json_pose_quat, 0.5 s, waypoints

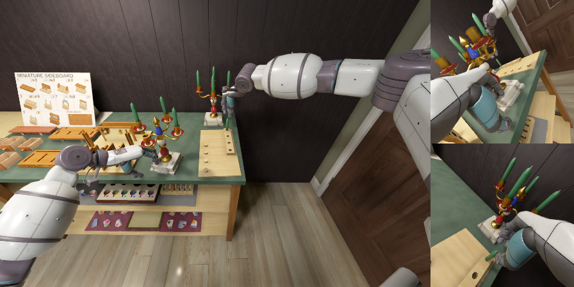R 898 -420 143, 3 0 -100, 99 -10 3, 22, tips 21 36 153, 33 79 154, 9 79 154. L 769 40 43, 13 -34 -93, -30 88 -36, 61, tips 22 -17 153, 30 -99 154, 6 -99 154. Base. Head -24 40. Camera 216 -35 568, 70 -32 -64, -41 -91 0
{"right": {"position": [0.898, -0.420, 0.143], "rotation": [0.011, 0.741, 0.672, 0.013], "gripper": 0.022, "thumb": [0.021, 0.036, 0.153], "index": [0.033, 0.079, 0.154], "middle": [0.009, 0.079, 0.154]}, "left": {"position": [0.769, 0.040, 0.043], "rotation": [0.037, -0.159, 0.970, -0.180], "gripper": 0.061, "thumb": [0.022, -0.017, 0.153], "index": [0.030, -0.099, 0.154], "middle": [0.006, -0.099, 0.154]}, "base": [0.000, 0.000, 0.000], "head": [-0.422, 0.690]}

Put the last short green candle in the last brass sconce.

{"right": {"position": [0.902, -0.418, 0.094], "rotation": [0.011, 0.741, 0.672, 0.012], "middle": [0.009, 0.080, 0.154]}, "left": {"position": [0.769, 0.041, 0.026], "rotation": [0.025, -0.160, 0.974, -0.161], "gripper": 0.057, "middle": [0.007, -0.091, 0.154]}}
